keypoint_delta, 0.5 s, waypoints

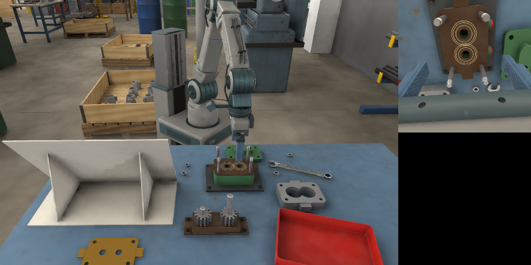R 118 501 757, 0 100 0, 0 0 100, 108. Base. Camera 635, -1 51 86, 100 1 0

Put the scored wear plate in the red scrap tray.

R492571501
